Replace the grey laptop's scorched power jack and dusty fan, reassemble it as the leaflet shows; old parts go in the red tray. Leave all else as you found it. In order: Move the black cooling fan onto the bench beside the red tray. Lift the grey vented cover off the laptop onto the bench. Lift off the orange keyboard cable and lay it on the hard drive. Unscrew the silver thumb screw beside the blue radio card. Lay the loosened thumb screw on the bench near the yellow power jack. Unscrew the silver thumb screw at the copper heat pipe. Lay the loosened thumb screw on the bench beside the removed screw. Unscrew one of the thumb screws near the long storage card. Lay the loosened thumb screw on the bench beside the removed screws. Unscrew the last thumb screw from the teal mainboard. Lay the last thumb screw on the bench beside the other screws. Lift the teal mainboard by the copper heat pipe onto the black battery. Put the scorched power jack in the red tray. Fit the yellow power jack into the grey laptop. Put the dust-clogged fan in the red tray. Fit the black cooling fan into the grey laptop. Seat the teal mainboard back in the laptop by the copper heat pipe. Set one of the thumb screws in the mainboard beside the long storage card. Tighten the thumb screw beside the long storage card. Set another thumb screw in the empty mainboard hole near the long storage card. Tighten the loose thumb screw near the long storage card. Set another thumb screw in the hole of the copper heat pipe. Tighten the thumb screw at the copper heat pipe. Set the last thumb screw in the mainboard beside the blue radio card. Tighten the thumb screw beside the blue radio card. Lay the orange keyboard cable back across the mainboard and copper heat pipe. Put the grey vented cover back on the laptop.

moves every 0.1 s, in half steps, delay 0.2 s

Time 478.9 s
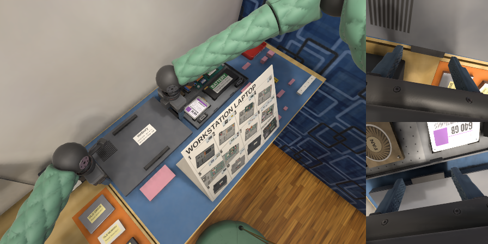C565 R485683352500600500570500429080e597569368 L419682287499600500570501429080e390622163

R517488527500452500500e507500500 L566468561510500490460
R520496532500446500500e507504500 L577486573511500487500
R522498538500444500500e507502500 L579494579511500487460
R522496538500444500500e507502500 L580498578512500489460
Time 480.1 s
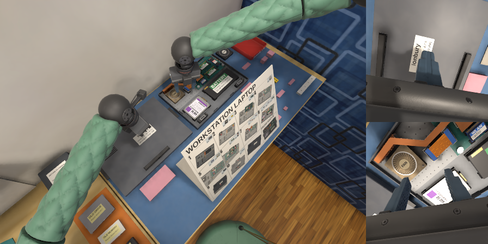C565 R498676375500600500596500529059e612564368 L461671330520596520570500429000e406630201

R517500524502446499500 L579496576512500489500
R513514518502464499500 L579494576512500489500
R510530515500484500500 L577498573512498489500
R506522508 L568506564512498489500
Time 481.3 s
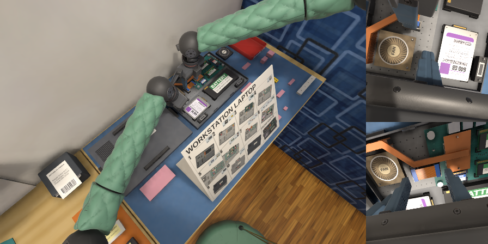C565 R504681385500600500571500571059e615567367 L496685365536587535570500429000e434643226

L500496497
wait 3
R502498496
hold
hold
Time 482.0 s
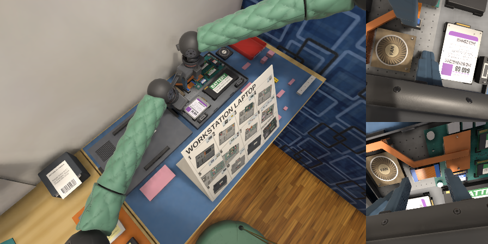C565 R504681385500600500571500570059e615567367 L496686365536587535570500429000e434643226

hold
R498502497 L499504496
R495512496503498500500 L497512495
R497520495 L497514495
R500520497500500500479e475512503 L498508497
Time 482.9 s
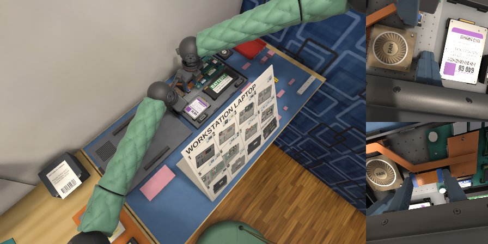C565 R503686385500600500571500571051e613568368 L495689365536587535570500429000e434645225

R500480497
R500472497
R500466497
R500466497
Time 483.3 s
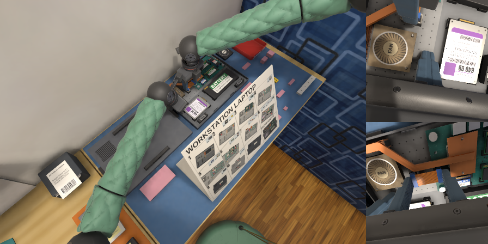C565 R503685385500600500570500571050e613568368 L495689365536586535570500429000e435644225

R499476498
hold
hold
R500496497
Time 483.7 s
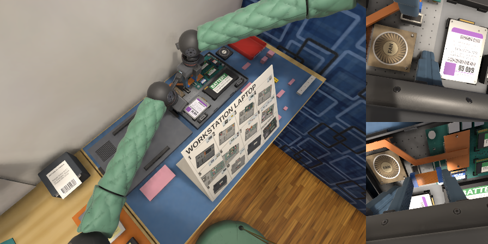C565 R503679385500600500571500571050e615566367 L495689365536586536570500429000e435645225

L500510497
L500492497
R499496496500502500500 L500468497
R502488489500512500500 L495434493
R505482479500524500500 L487418482500500503540
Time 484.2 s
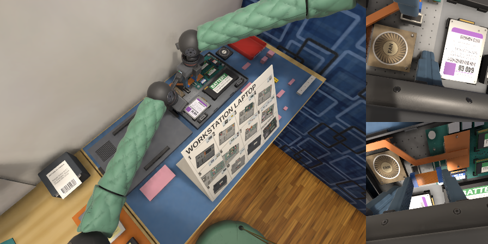C565 R503679385500600500571500571050e615566367 L495689365536587535570500429000e435644225

R506484474502534499500 L468434462496500505540
R505492472502536499500e490504503 L446456442493500507540
R503496473500536500500 L430480430490500510540
R503498473500538500500 L424494424488500511540
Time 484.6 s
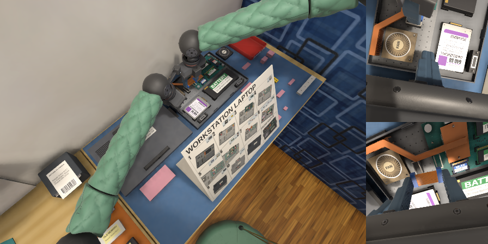C565 R504677383500600500579500561050e617565367 L494677363534587535571500429000e429639224

R506500474500538500500 L425502423490500510536
R507498475500536500500e491504501 L424500421490500510500e449482453
R506496474500536500500e491500501 L423500420488500511500
R503494473500538500500e488504501 L423498420488502511500
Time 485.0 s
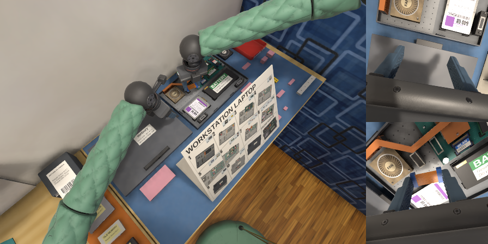C565 R505677377500600501594500534050e618565367 L477673345527592528571500429080e417636212

R504496475500538500500e491506501 L424498421490502510500
R506498474499536498500e491508501 L423500423488500511500
R506496474500536500500e491510501 L423498423488500511500
R503496473500538500500e490510503 L424498421488500511500
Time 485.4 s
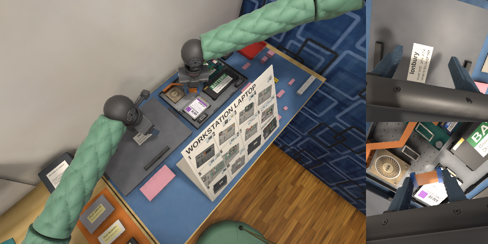C565 R506677372500600501600500509050e619565367 L462674330521596521570500429080e406631199

R503498473500536500500e490508503 L424498421491500511500
R505498472500538500500e490508503 L423498420491500511500
R506498474500538500500e491508504 L422500418488500511500
R506496474500536500500e491508504 L423498420488500511500
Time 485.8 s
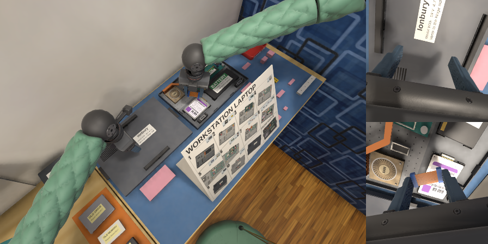C565 R507677367500600500598500481050e620565367 L446674314513598513571500429080e397626184

R505498477500536500500e490508503 L424498421488500511500
R504498478500538500500e487508502 L426502425488500511500
R502498482500536500500e486510500 L447516447493500507500
R502504486500534500500e485506503 L470530468496500505500
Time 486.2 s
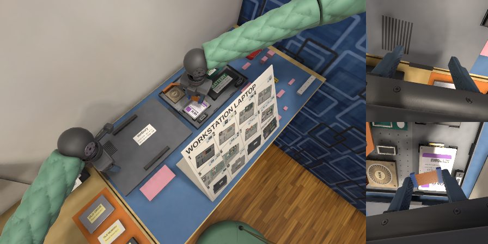C565 R508677361500600500587500451050e622566366 L427674294503600504571500429080e391620170

R504520482500526500500e482514503 L488524484
R505534479500514500500e478522504
R503536483500506500500e473520504
R501528492
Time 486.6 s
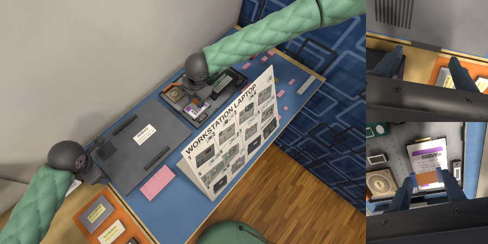C565 R508679358500600500573500431050e621567366 L419679286500600500571500429080e389620163

R499512496
hold
L500498497
hold
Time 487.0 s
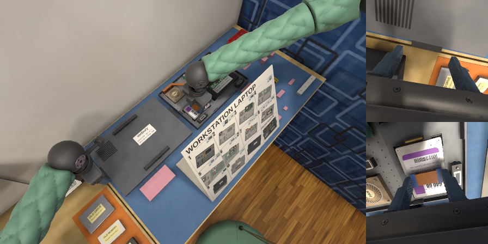C565 R509686356500600500571500429050e620570367 L419679286499600500571500429080e389620163

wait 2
R500498500
L502498499
hold
L500498497
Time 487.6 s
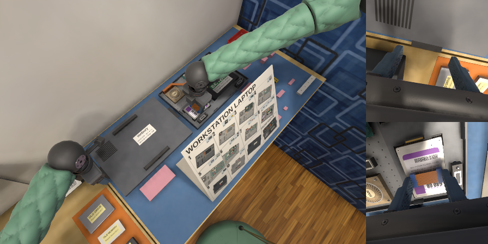C565 R509686356500600500571500429050e620570367 L419679286499600500571500429080e389620163

hold
hold
R500498497500500500510
R500498497500500500508
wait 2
R500496497
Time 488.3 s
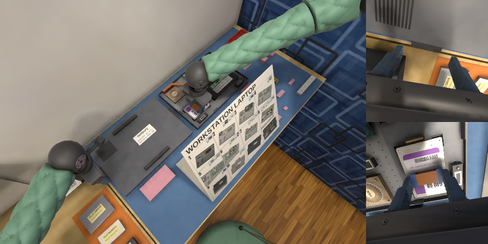C565 R509686356500600500571500429057e620570367 L419679286499600500571500429080e389620163

hold
R500494497
R500492497
R500482497
R500466497
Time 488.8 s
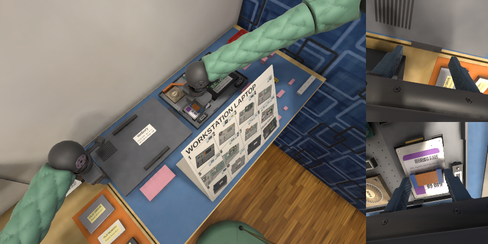C565 R509686356500600500571500429058e620570367 L419679286499600500571500429080e389620163

R501458509500506500460
R505462531500516500500
R511474556500526500500
R513486577500534500500e500500500
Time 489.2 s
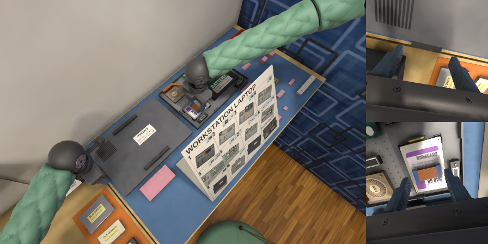C565 R509680357500600500570500428058e622568366 L419679286499600500571500429080e389620163

R513496584500538500500e494498502
R513500580502540499500
R512508565502534499500
R509522540500518500500
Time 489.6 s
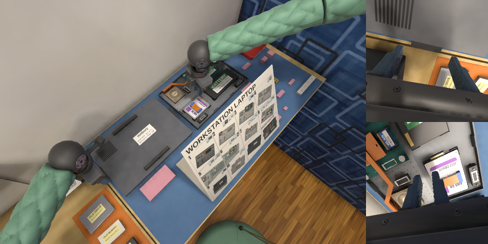C565 R511677373500600499551499414018e625567366 L419679286499600500571500429080e389620163

R504526519501506502500
hold
hold
R500496497
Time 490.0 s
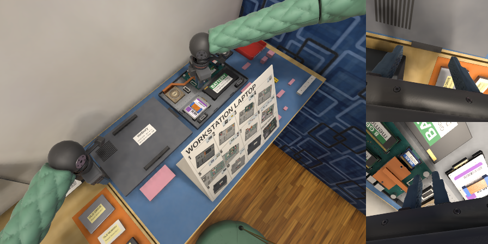C565 R513682383500600499536499407018e625569366 L419679286499600500571500429080e389620163

hold
R500502497
R498512497502500499500
R498518497
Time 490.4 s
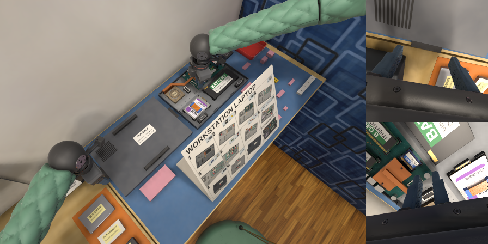C565 R513682383500600500536500407018e625569366 L419679286499600500571500429080e389620163

R500516497
R500510497
hold
hold
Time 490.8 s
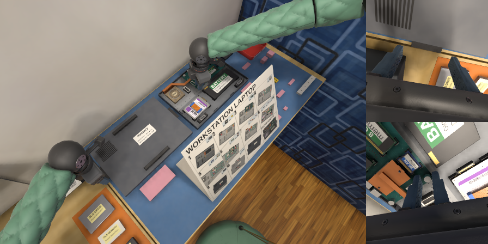C565 R513686384500600500536500407018e624571366 L419679286500600500571500429080e389620163

hold
R500496497
R500494497500500500481
hold
R500494497
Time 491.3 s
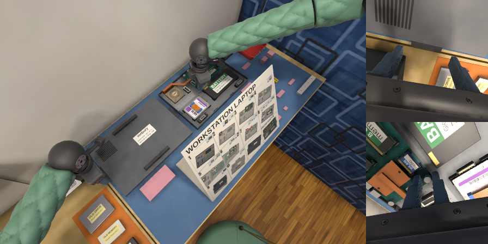C565 R513687384500600500536500407018e623571366 L419679286499600500571500429080e389620163

hold
R500494497500492500500e476496505
R500494497500454500500
R499494498500412500500
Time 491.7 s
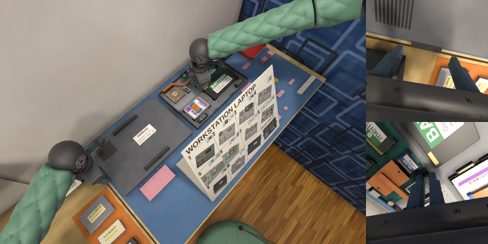C565 R513686383500600500537500407009e624571366 L419679286499600500571500429080e389620163

R500494497500392500500e482504503
R500494497500394500500
R500494497500424500500
R500494497500458500510e481502504
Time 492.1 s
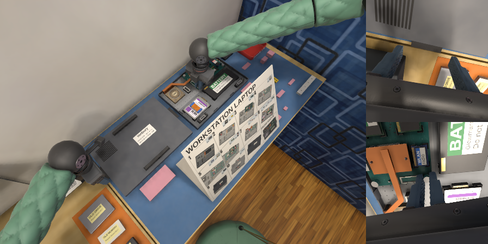C565 R513686383500600500585500448010e623570366 L419679286499600500571500429080e389619163

R500494497500480500504
hold
hold
R500498497500508500500
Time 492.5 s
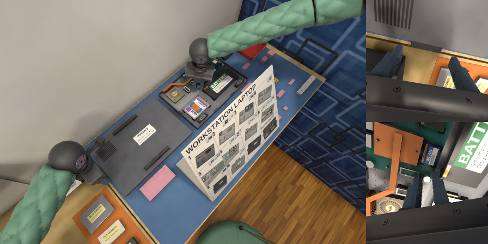C565 R513686383500600500597500475014e623569366 L419679286500600500571500429080e389620163

R500498497500548500500
R499496496500584500500e482510503
R496496483500572500500
R489496474502540499500
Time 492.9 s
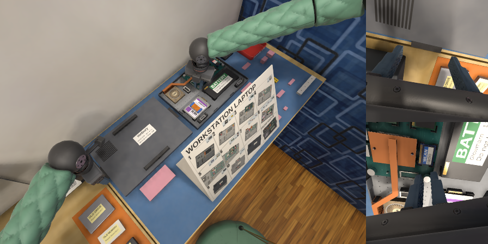C565 R513686383500600500588500452014e623570366 L419679286499600500571500429080e389620163

R485498486502518499500
R488498504
R509496523
R530496532500500500500e504502499
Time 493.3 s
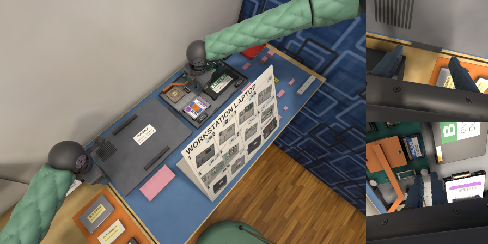C565 R510686381500600501571500429014e621570366 L419679286500600500571500429080e389619163

R533496523e509498499
R518496497
R491496474
R472496461
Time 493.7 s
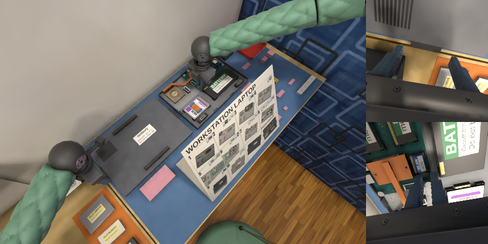C565 R514686385500600500571500429014e624570366 L419679286499600500571500429080e389620163

R471496474
R483496497
R508494521
R530496532e500502500
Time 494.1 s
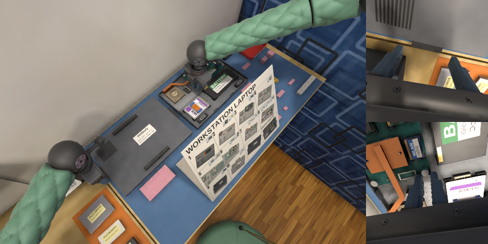C565 R510686381500600501571500429014e622570366 L419679286500600500571500429080e389620163

R532496524
R519496499
R490498473
R469496460
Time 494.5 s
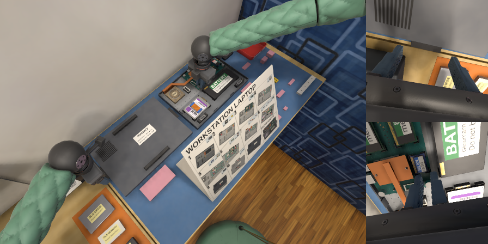C565 R515686386500600500571500429014e624570366 L419679286499600500571500429080e389620163

R469496470
R483496497
R511496522
R530498532e504500499
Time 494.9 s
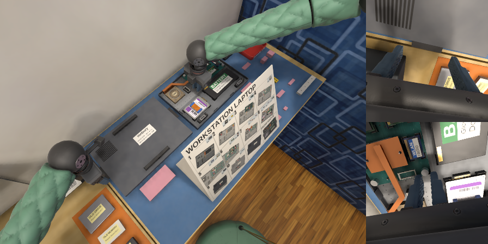C565 R510686381501600501571500429014e621570366 L419679286500600500571500429080e389620163

R531496522
R518496497
R491498474
R470496462
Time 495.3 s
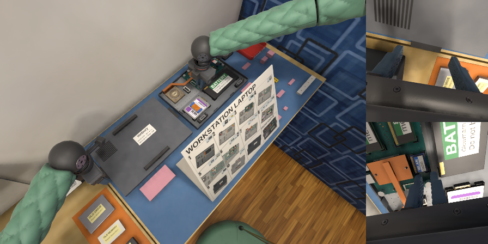C565 R515686385500600500571500429014e624570366 L419679286499600500571500429080e389620163

R469496470
R483496497
R510496520
R530496532e504500499
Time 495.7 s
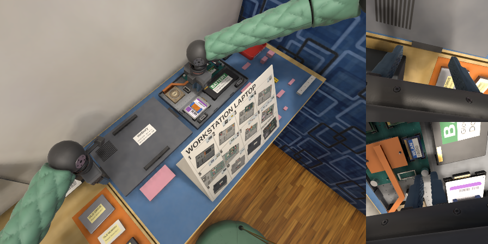C565 R510686381501600501571500429014e622570366 L419679286500600500571500429080e389620163

R532496524
R519498499
R495498476
R476496466
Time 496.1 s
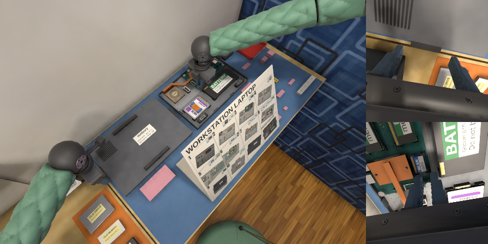C565 R515686385500600500571500429014e624570366 L419679286499600500571500429080e389620163

R480496468
R494496482
hold
hold
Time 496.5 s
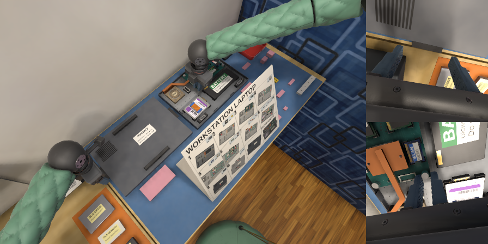C565 R512686382500600501571500429014e623570366 L419679286500600500571500429080e389620163

R498496501
R494496509
R507496520
R523496525e496500501
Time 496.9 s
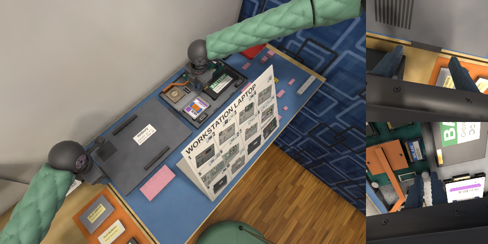C565 R511686382500600501571500430014e622570366 L419679286499600500571500429080e389620163

R524498517
R515498497
R493498473
R472496461
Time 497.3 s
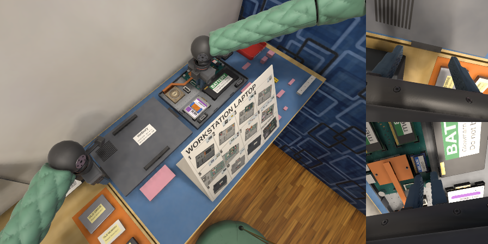C565 R515686385500600500571500429014e624570366 L419679286499600500571500429080e389620163

R469496473
R484496499
R511496522
R530496532
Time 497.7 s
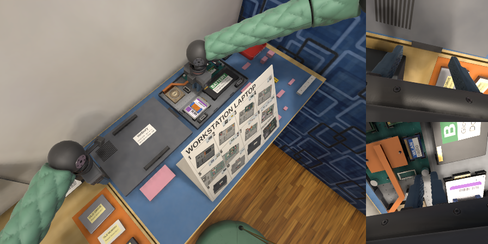C565 R510686381500600501571500429014e621570366 L419679286500600500571500429080e389620163

R530496521e504500499
R517498496
R489498471
R469496460
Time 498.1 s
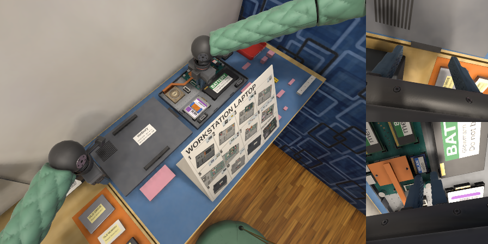C565 R515686386501600500571500429014e624570366 L419679286499600500571500429080e389620163

R472496471
R487496495
R505496511
R520496515
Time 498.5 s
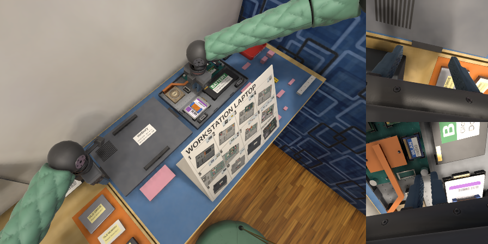C565 R510686381501600501571500429014e622570366 L419679286500600500571500429080e389620163

R517496510
hold
hold
R499496496500500500486
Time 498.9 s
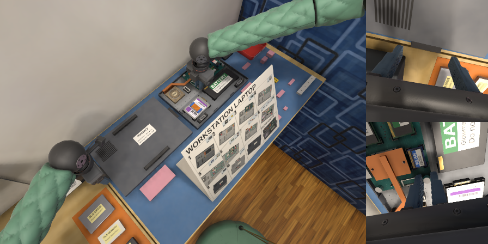C565 R513686384500600500571500429014e624570366 L419679286499600500571500429080e389620163

hold
hold
R500496497
hold
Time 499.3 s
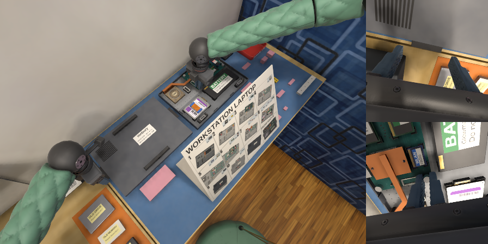C565 R513686383500600500571500429010e624571366 L419679286500600500571500429080e389620163

R500492497
R500490497
hold
hold
